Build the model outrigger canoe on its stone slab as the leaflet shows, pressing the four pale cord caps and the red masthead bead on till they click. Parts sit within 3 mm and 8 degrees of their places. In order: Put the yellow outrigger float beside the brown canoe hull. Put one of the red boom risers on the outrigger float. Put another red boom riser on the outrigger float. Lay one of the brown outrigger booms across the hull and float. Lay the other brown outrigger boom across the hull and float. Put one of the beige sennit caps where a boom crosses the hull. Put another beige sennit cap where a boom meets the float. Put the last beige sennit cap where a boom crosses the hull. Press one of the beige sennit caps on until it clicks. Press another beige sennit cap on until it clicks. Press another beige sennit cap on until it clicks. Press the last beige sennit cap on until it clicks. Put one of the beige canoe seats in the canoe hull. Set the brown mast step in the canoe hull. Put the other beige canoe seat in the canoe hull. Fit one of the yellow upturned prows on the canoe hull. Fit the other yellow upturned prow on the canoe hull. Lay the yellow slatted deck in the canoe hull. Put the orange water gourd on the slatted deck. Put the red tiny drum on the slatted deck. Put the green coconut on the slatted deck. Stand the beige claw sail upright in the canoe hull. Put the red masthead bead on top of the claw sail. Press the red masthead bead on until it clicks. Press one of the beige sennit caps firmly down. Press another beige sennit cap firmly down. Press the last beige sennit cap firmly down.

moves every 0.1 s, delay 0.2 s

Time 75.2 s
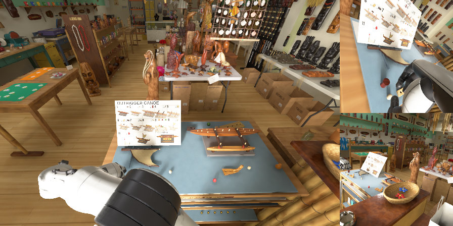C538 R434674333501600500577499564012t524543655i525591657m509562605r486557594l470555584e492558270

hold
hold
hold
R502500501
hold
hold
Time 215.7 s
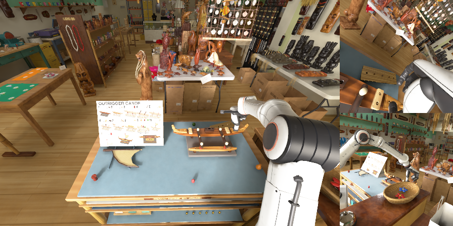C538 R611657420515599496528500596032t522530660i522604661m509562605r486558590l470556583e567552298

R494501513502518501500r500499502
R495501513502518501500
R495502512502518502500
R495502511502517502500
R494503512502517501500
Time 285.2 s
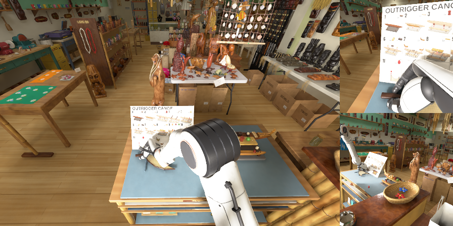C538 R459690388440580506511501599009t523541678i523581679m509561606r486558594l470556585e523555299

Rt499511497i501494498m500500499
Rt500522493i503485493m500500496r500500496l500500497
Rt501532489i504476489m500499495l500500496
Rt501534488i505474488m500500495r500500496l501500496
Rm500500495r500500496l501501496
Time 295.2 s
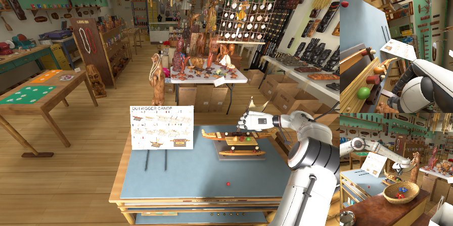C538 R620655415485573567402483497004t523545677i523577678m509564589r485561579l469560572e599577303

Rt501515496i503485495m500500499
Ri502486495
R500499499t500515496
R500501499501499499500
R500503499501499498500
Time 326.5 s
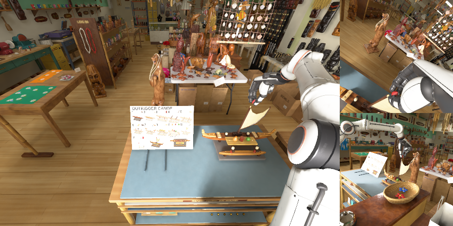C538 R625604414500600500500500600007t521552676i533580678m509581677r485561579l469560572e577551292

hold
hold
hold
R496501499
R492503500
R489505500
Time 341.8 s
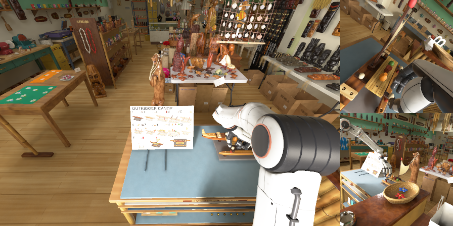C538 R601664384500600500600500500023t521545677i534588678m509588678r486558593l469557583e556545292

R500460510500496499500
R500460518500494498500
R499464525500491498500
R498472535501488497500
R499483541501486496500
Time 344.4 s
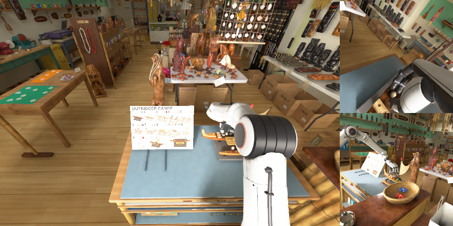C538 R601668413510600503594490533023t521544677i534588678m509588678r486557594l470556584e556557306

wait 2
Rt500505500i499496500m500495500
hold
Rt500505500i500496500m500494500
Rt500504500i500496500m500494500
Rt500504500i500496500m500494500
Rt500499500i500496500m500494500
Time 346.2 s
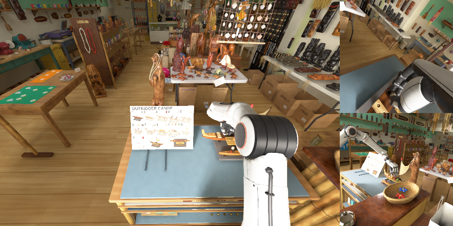C538 R601668413509600503594490533007t521551677i533580678m509577679r486557589l470556580e556557305

hold
R500491499t500502499m500498499
R500482498t500499500i500500501m500501500r500500501
R500473491i500502501
R499470482500501501500t500494500i500506500m500510500r500500503l500500502
R498475469500502501500t500492500i500509500m500511500
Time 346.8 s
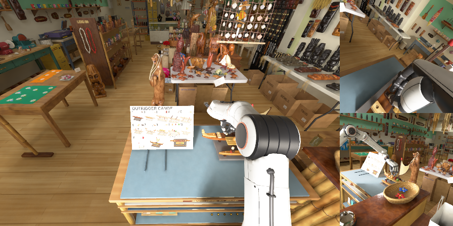C538 R601665414510599503594490533003t521553676i533578678m509576678r486558586l470557579e556555304

R497485459499502501500t500495500i500507500r500500503l500500502
R497495452499503502500r499500503l500500502
R497500448499503502500r499500503l500500502
R498503447498503502500r500500503l500500502
R503504449498504502500r500499502
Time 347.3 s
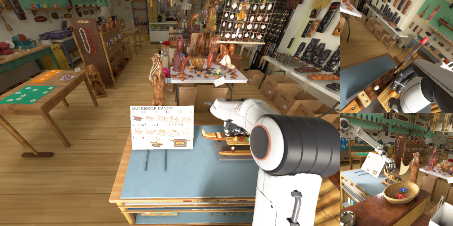C538 R600653397508600503595491530022t521544677i533588678m509588678r486558591l469557581e554543288

R519506461498504503500l501499501
R536506476498505503500l501499501
R547506495498505503500
R550505509498504502500
R550504516499503502500
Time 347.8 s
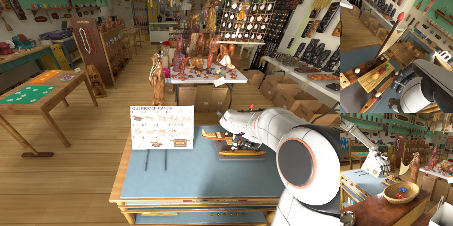C538 R606656375504600502597495524023t521544677i533588678m509588678r486557594l470556584e556537275

R549504516499503501500
R544505514500502500500
R537507512501502500500
R524508507
R512508503501501499500
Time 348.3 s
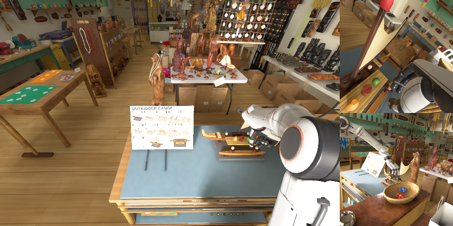C538 R630659380500600499598501519023t521544677i533588678m509588678r486557594l470556584e566544287

R504505501
hold
hold
hold
hold
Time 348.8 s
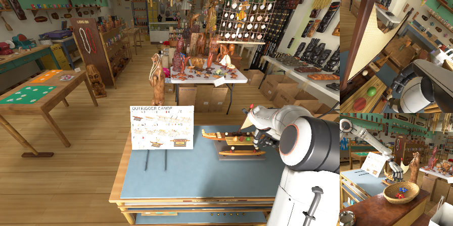C538 R639662383499600500599501517023t521544677i533588678m509588678r486557594l470556584e570547290

hold
R499500500
hold
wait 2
R500505499
R500511499
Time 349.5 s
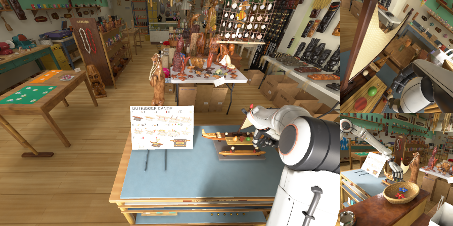C538 R639663384500600500599500517023t521544677i533588678m509588678r486557594l470556584e570548291

R500514499
R500511499
R499506498
hold
R500499499
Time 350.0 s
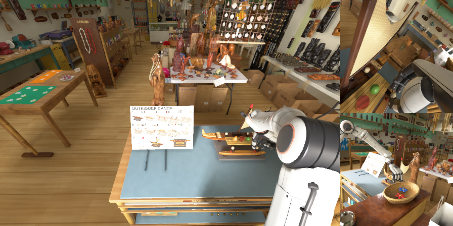C538 R639668384500600500599500517023t521544677i533588678m509588678r486557594l470556584e571549293

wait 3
Rt500505500i500494500m500494500
hold
Rt500505500i500494500m500494500
Rt500505500i500494500m500494500
Rt500499500i500494500m500494500
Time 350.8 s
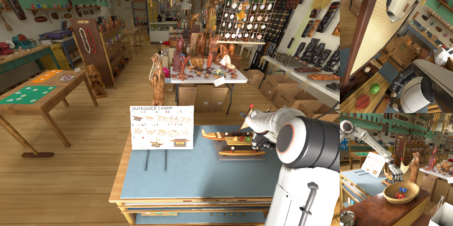C538 R639669384500600500599500517017t521547677i534585678m509585679r486557594l470556584e571549293

Ri500493499m500493499
Rt500504499i500498499m499498499
Rt501507499i499499499r500501497l500500498
R499498499r500500496l501500496
R500495499t500506499i499497499m500499499r500500496
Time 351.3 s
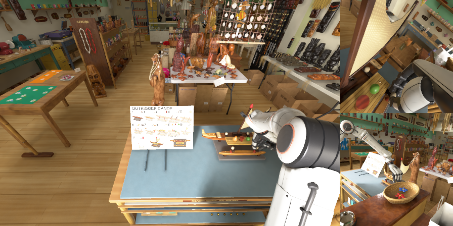C538 R639669384500600500599500517008t521548677i534577679m509577679r486557594l470556584e571549293

R500495499r500500496l501501497
R500496499r500501497l500501498
hold
Rr500501498l500500499
hold
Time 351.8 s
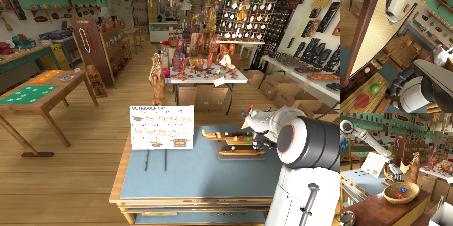C538 R639668384500600500599500517007t521551677i534578679m509578678r486557588l470557579e571549292

R500499499t500503499i500498499r500500499
R500501499t500501500i500501500m500500501r500500501l500500501
Rt500499500m500501500
R500500499t500498500i500502500m500502500r500500501
Rt500497500i500502500m500503499
Rt500497500i500503500m500503500
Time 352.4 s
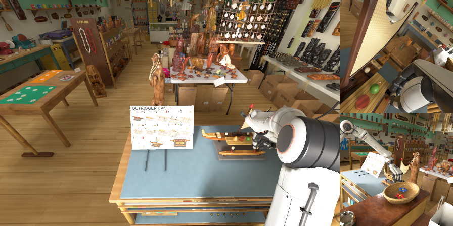C538 R639668384500600500599500517009t521549677i534580679m509579679r486558587l469557579e571549293

Rt500494500i500508500m500508500r500500502l501500502
Rt500497500m500507500r500500503
Rr500500503l500500502
Ri500501500r500500503l500500502
R500496499r500500503l500500502
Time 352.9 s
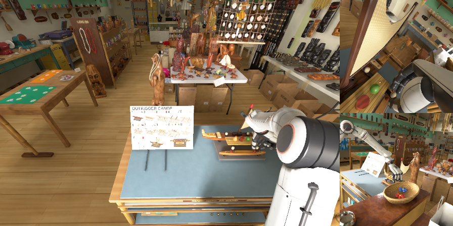C538 R639668384500600500599500517022t521544677i534587678m509587678r486558589l470556581e571549293

R500489499l501500502
R500482501502500500500l501499502
R500477504506499500500
R501479508510497500500r500499501
R502486512514496500500
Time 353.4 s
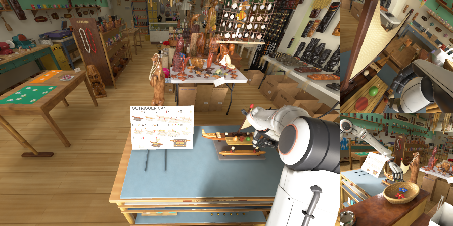C538 R639663385500600502599500517023t521544677i534589678m509588678r486558593l470556584e570548291

R503494513516496500500
R502496514517496500500
R501497514516496500500
R501499514515496500500
R501500514513497500500
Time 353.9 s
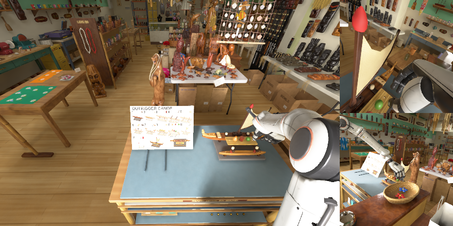C538 R640657393499596528597494523023t521544677i534588678m509588678r486557594l470555585e570544285

R499504517511497500500
R498508522510498500500
R497511525507499500500
R497511524
R497508519501500500500
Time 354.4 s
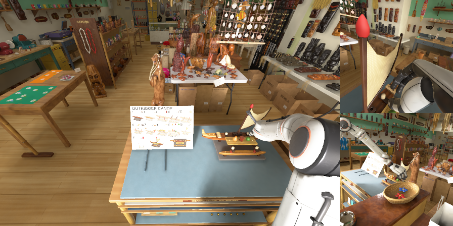C538 R640659403498589546596489527023t521544677i534588678m509588678r486557594l470555585e572546287

R498506513
R499502507
hold
hold
R500505499
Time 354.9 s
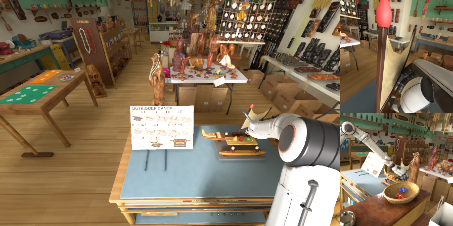C538 R639664413497588548596488527023t521544677i534588678m509588678r486557594l470555585e574551294

R500511499
R500512500
R500508500
hold
hold
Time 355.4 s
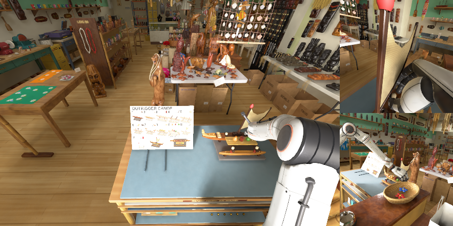C538 R639668413497588548595488527023t521544677i534588678m509588678r486557594l470555585e575553296

hold
hold
Rt500505500i500496500m500497500
Rt500508500i500493500m500495500
Rm500494500
Rt500507499i500493499m500494499
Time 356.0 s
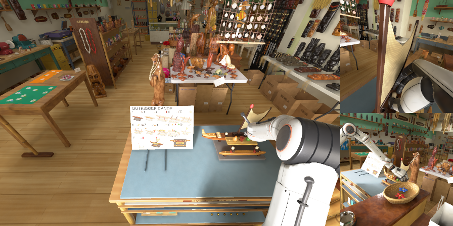C538 R639668413497588548596488527019t521547677i534586679m509586678r486557594l470555585e575553296

Rt500502499i500493500m500494500
Rm500495500
Rt500503499m500499500
Rt501508498i499499499m500499499r500501498l500500499
Ri499500499r500500496l500501497
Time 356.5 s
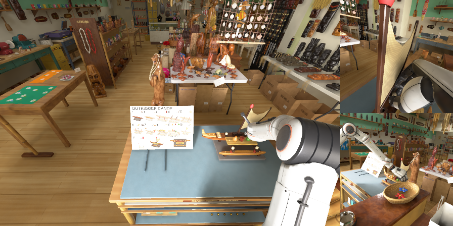C538 R639668413497588548596488527007t521549677i534576679m509579679r486557594l470555585e575553296

R500497498t501507498m500499499r500500496l501500496
R500495499r500500496l501501496
R500495499
Rm500497499r499501497l500501498
hold
hold
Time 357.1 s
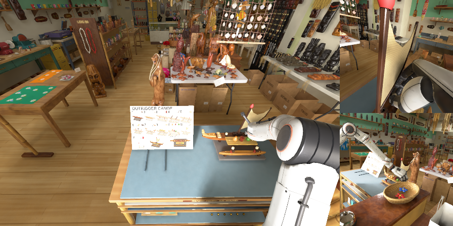C538 R639668413497588548596488527006t521552677i533577678m509581678r486557589l470556580e575553296

Rt500503500m500498499
Rt500501500m500499500
Rt500500499i500501500m500501500r500500501
Rt500499499i500502500m500502500
Rt500498500i500503500m500503500
Rt500498500i500503500m500503500
Rt500495500i500507500m500505500r500500501l500500501
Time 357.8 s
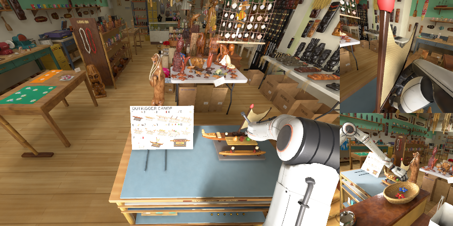C538 R639667413497588548596488527008t521550677i533577678m509581679r486557588l470557579e575553296

Rt500492500i500512500m500508499r500500503l500500502
Rt500494500l501498504
Rr500500503l501498504
Rr500500503l500500502
Rl500500502
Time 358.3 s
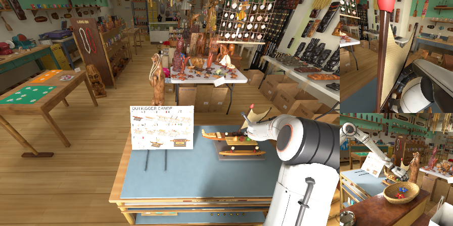C538 R639667413497588548596488527027t521542677i533590678m509591678r486557591l470556582e575553296

R500498499r500500502
R500493498
R501486495
R502481484
R503479472
R504478464498500500500
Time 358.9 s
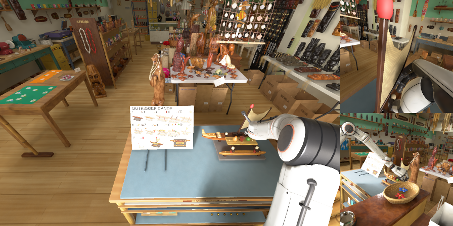C538 R639666412497587548596488527028t521542677i533591678m509591678r486557594l470555585e574551294

R505478461495499500500
R504481465493499499500
R502486472491499499500
R502489475491499500500
R502487473490499500500
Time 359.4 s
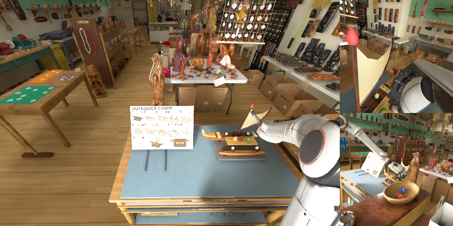C538 R641653395498590544595488528028t521542677i533591678m509591678r486557594l470555585e570542280

R502483467488499499500
R502481463487499499500
R502480460486499500500
R503479457485499500500
R503479459485498500500
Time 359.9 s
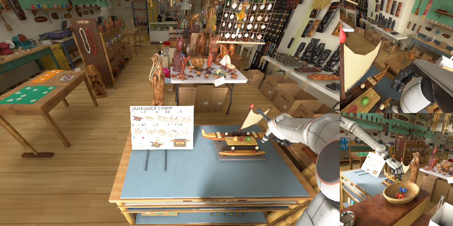C538 R643646378499597526595493531028t521542677i533591678m509591678r486557594l470555585e565536270

R502482464486498499500
R502487474490499500500
R501492484493500500500
R501495492
hold
